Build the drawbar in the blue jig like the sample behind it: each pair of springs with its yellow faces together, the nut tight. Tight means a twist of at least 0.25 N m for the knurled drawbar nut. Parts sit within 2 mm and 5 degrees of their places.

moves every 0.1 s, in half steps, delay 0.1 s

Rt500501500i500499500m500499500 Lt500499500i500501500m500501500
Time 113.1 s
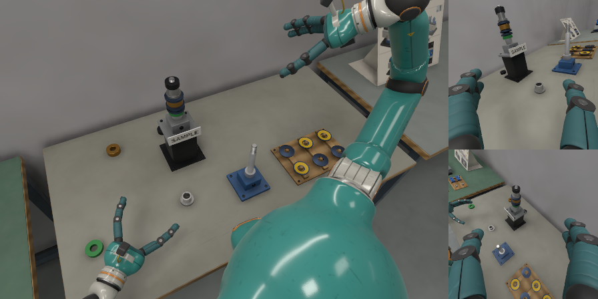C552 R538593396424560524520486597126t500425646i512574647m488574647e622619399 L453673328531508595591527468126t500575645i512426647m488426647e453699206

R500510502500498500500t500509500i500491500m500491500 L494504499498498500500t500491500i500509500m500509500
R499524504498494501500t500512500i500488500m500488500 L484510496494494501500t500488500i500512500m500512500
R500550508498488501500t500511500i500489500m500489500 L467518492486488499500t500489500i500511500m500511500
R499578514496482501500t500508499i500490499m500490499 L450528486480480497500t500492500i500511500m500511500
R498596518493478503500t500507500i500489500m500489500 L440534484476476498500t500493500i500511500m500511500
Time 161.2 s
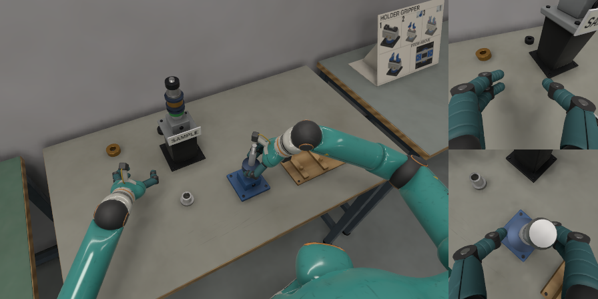C552 R523677375453585524532490594054t500463645i512530645m488541647e621652351 L437685368499554584600500501061t500540646i512461647m488462647e427666246

Rt500498500i500504500
Ri500499500
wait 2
R514496493 L489504510500498500500
R530490485t500498500i500501500m500502499 L477508525500496502500
R557482478 L463512545501494506500
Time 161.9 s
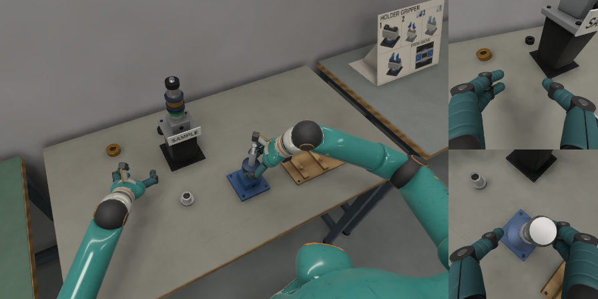C552 R524677375453585524532490594064t500459645i512541646m488540647e622652351 L436685369499554584600500501061t500540646i512461647m488462647e428666247

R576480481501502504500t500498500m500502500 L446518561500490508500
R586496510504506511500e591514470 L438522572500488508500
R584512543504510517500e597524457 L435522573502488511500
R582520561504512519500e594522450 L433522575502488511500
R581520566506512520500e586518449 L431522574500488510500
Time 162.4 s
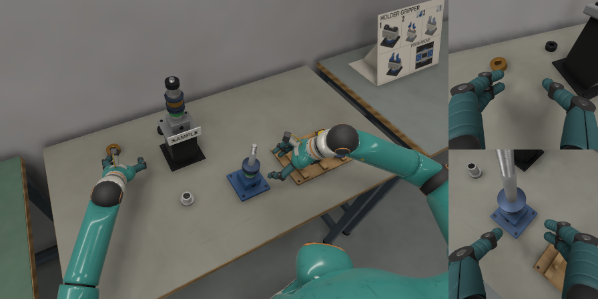C552 R544675376448580529537491593067t500457645i512541646m488542647e643654345 L422690386488553584599507509061t500540646i512461647m488462647e431667262

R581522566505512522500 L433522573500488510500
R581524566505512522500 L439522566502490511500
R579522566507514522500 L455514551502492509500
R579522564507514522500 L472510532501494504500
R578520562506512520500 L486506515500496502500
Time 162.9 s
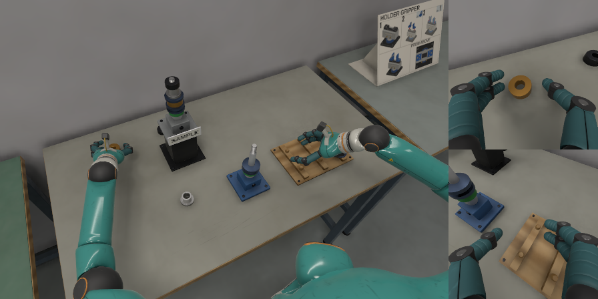C552 R565681394437567539549495587067t500457645i512541646m488542647e663658331 L405696404476551582597516518061t500540646i512461647m488462647e438663283

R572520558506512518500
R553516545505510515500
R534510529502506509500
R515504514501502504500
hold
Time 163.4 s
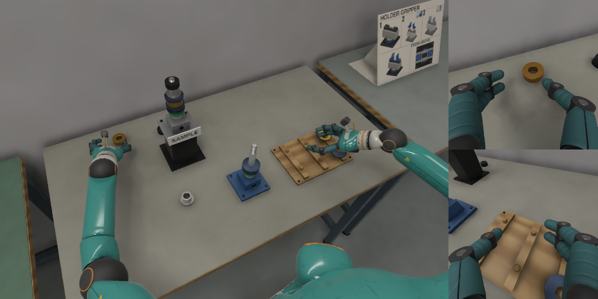C552 R582685408431555547557500582067t500457645i512541646m488542647e670661323 L404696406474551582597517520061t500540646i512461647m488462647e440662286

hold
hold
hold
L505492497500502500500
L512480495500504500500
L517466490500508500500
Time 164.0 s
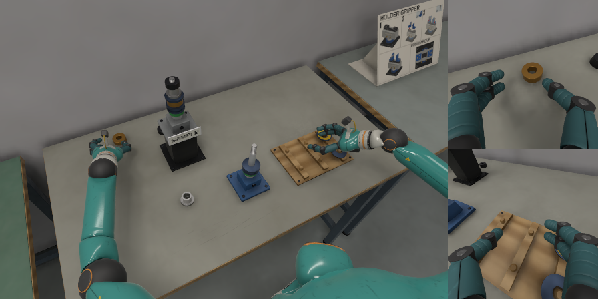C552 R582685408431554548557500582067t500457645i512541646m488542647e670661322 L404695405475551582597517519061t500540646i512461647m488462647e440662286

L523458489498512500500
L521464491498510500500
L514476493500506500500
L507490496500504500500e499504494
hold
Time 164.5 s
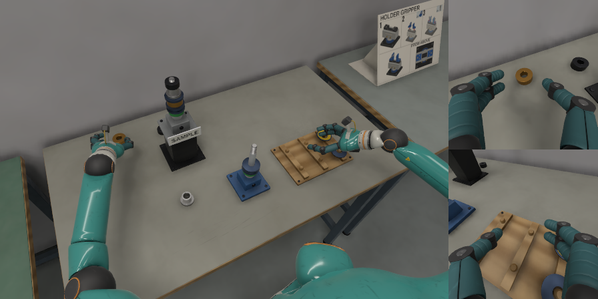C552 R582685408431554548557500582067t500457645i512541646m488542647e670661322 L409687403481552583598517512061t500540646i512461647m488462647e435660281

hold
hold
B501500500
B510502500
B524504501
B537506501
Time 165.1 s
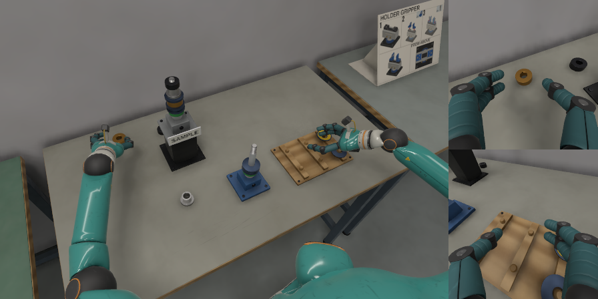C552 R582684409431554548557500582067t500457645i512541646m488542647e669661324 L409686403482552584598517511061t500540646i512461647m488462647e435660282

B542507501
B538507501
B524505501
hold
hold
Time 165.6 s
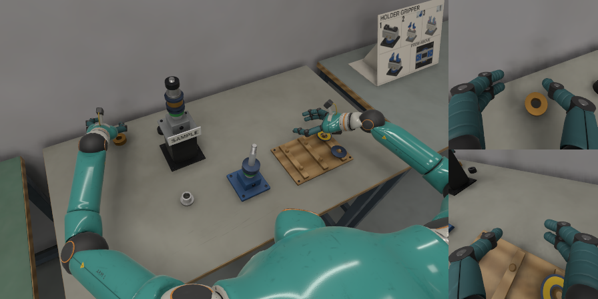C552 R572685428431555547556500583067t500457645i512541646m488542647e660661341 L399688422482552583598517511061t500540646i512461647m488462647e427660299

hold
hold
hold
hold
hold
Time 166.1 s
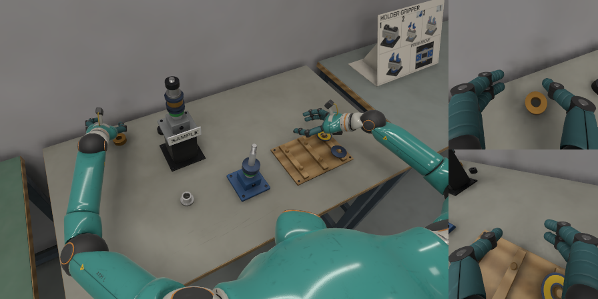C552 R573685427431555547556500583067t500457645i512541646m488542647e661661341 L400687421481552583598517511061t500540646i512461647m488462647e427660299

hold
hold
hold
L504508499500502500500
L511518496500504500500
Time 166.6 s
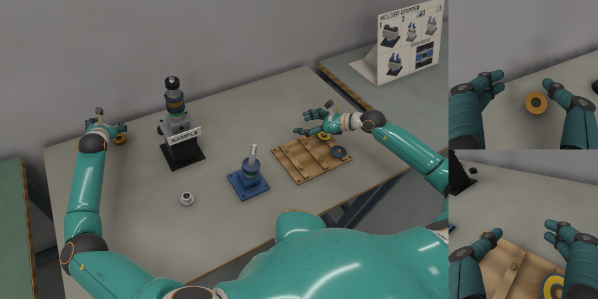C552 R573685427431554547556500583067t500457645i512541646m488542647e660661341 L400687421481552583598517511061t500540646i512461647m488462647e427660299

L520536492498508500500
L525546491498512500500
L522540493500510500500
L514524495500506500500
L507512497
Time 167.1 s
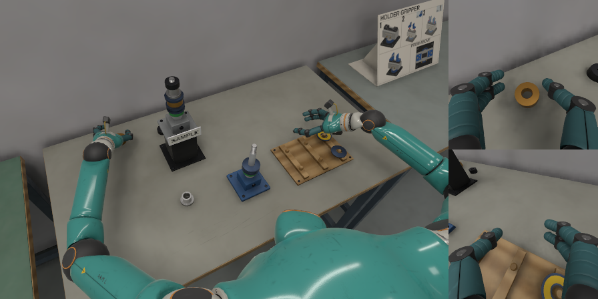C552 R573685427431554547556500583067t500457645i512541646m488542647e660661341 L405695419488552584599517504061t500540646i512461647m488462647e427664296

hold
hold
hold
L500510500
L500522498
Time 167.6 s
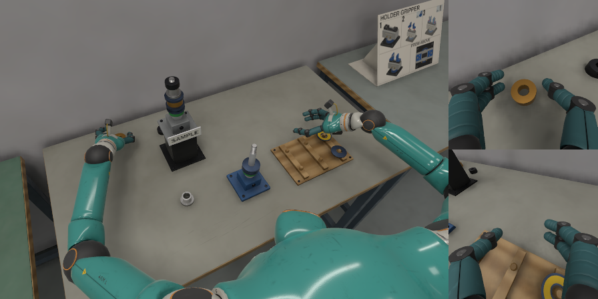C552 R573685427431554547556500583067t500457645i512541646m488542647e660661341 L406697419489553584599517503061t500540646i512461647m488462647e428664296

L500530498
L500526498
L500516498
hold
hold
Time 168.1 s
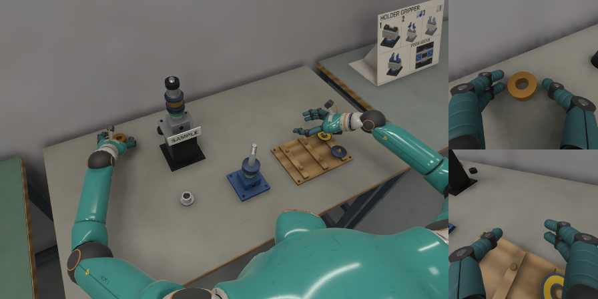C552 R573685427431554547556500583067t500457645i512541646m488542647e660661341 L406703418489553584599517503061t500540646i512461647m488462647e429666296

Lt500496500i500504500m500504500
Lt500488500i500512500m500512500
Lt500488500i500512500m500512500
Lt500488500i500512500m500512500
Lt500499499i500500499m500501499
Lt500496498i500500499m500504498
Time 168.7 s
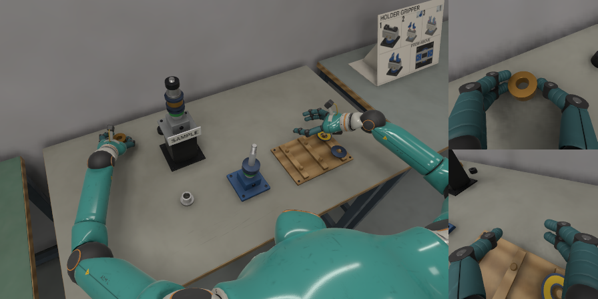C552 R573685427431554547556500583067t500457645i512541646m488542647e660661341 L406703418489553584599517503041t500530646i512474647m488470648e429666296

Lt500492497i500502498m500508497
hold
L500498500t500490498i500506499m500510498
L500486500m500511498
L500470502t500490498i500504500
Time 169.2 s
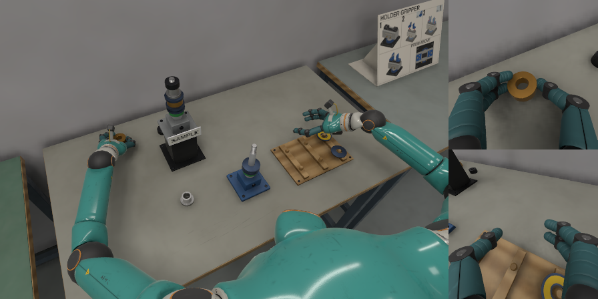C552 R573685427431554547556500583067t500457645i512541646m488542647e660661341 L406703418489553584599517503038t500528645i512477645m488470646e429666296

L500448502m500513498
L500436500t500490498i500502500
L500444498
L500462498
L500482500
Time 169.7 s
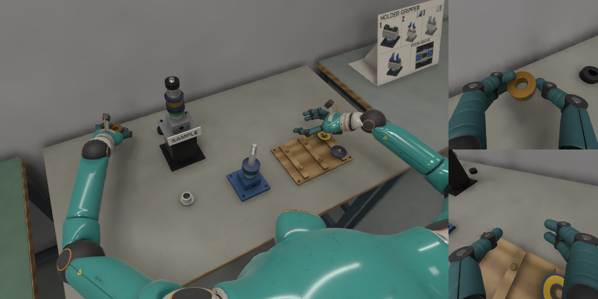C552 R573685427431554547556500583067t500457645i512541646m488542647e660661341 L406690418489553584599517503036t500527645i512480645m488469647e426662295

hold
hold
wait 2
B498498502
B491493507
B482486514
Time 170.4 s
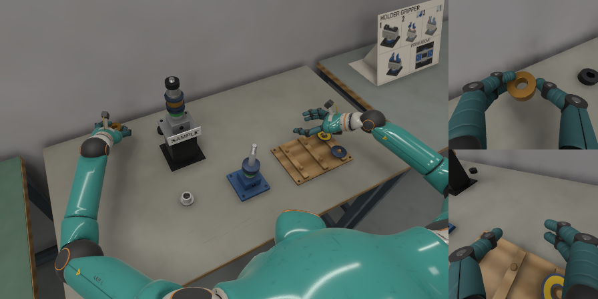C552 R573685427431555547556500583067t500457645i512541646m488542647e661661341 L406689418489553584599517503036t500527645i512480645m488469647e425661295

B473478521
B466472527
L505494497 B462468531
B461467533
B461467533
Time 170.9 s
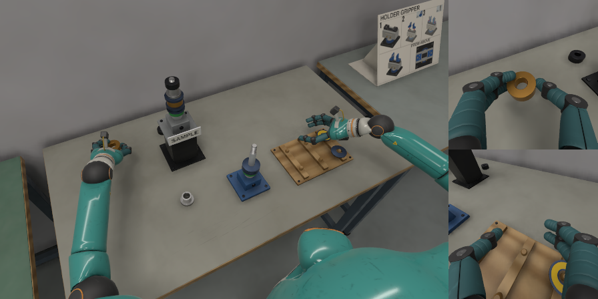C552 R576685417427555541549500587067t500457645i512541646m488542647e671661339 L411688394482553583598517511036t500527645i512480645m488469647e440661273

B463469530
B468473527
B474479521
B482486515
Lm500515497 B492493507
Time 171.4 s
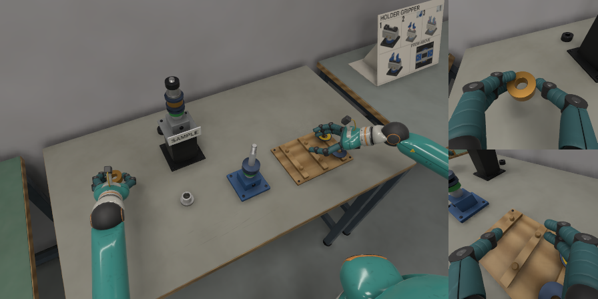C552 R581685406423554533539500592067t500457645i512541646m488542647e683661339 L419688365472553580596517522036t500527645i512480645m488469647e461661248

hold
hold
hold
hold
hold
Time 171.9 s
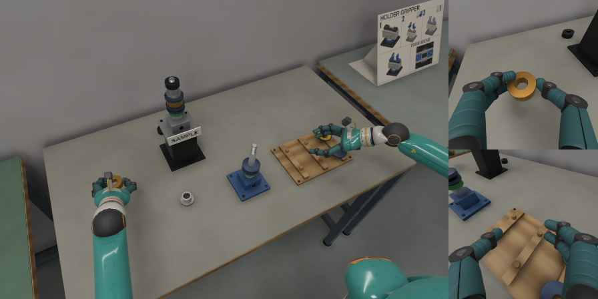C552 R581685405423555532538500592067t500457645i512541646m488542647e684661339 L419689362472553580596517523036t500528645i512480645m488469647e464661246

hold
hold
L516492502500502500500
L536482502500506500500
L561468504500512500500
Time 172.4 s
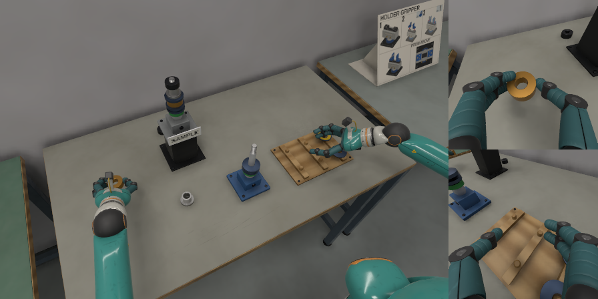C552 R581685405422555532538500592067t500457645i512541646m488542647e685661339 L421688362472553580596517523036t500528645i512480645m488469647e464661245

L583458507500516500500
L596454511500518500500
L598454511500518500500
L598452511500518500500
L598450511500518500500
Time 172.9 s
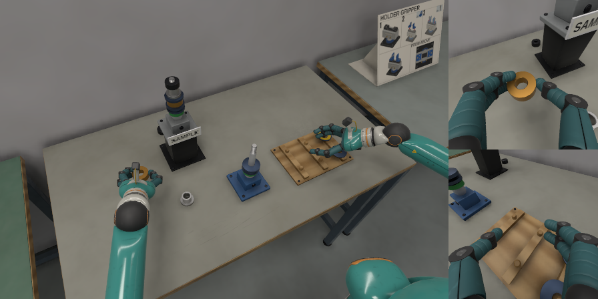C552 R581685405422554532538500592067t500457645i512541646m488542647e685661339 L443677364483553583598517509036t500528645i512480645m488469647e462660243

L599452509500518500500e502494517
L599452509498520500500e503494523
L598452511498520500500
L598454511500518500500
L600450511500518498500
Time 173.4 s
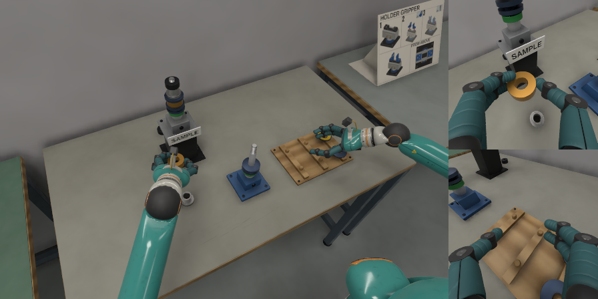C552 R581685405422555532538500592067t500457645i512541646m488542647e685661339 L471664367498553585598517492036t500528645i512480645m488469647e463657248

L598450511500518498500
L598452511500518500500
L596456511500518500500
L596460511500518500500
L595468508500514500500
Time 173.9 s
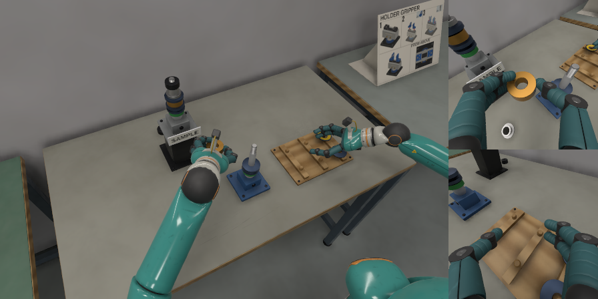C552 R581685405422554532538500592067t500457645i512541646m488542647e685661339 L498651370512553584596517476036t500528645i512480645m488469647e465653259

L586484508500508500500
L574502507500504500500e530512538
L558508506
L542508504
L522504501
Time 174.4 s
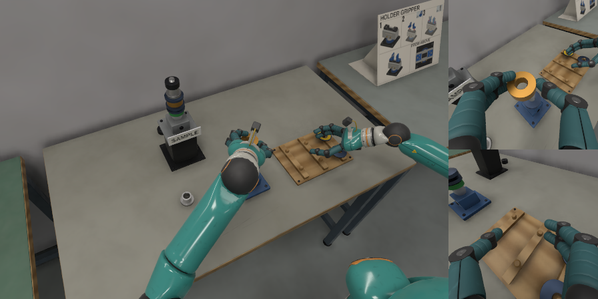C552 R581685405422554532538500592067t500457645i512541646m488542647e685661339 L520648372518553583594517469036t500528645i512480645m488469647e472653270

hold
hold
hold
L501506506
L502516511
L502528509
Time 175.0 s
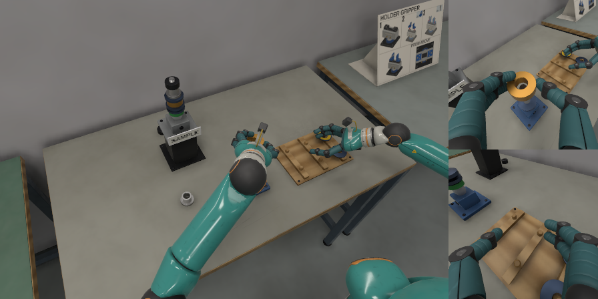C552 R581685405422554532538500592067t500457645i512541646m488542647e685661339 L523649373518553583594517469036t500528645i512480645m488469647e474654272

L501536506
L500540502
L500542500
L500542500
L500544500
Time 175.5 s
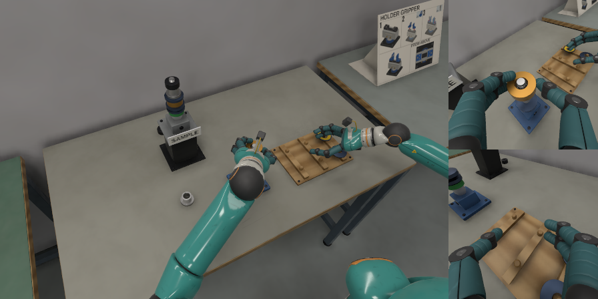C552 R581685405422554532538500592067t500457645i512541646m488542647e685661339 L523660375518553583594517469036t500528645i512480645m488469647e475659270

L500550500
L500554498
L500542498
L500526500t500493499i500501500m500511498
L500512500t500498500i500501500m500504500
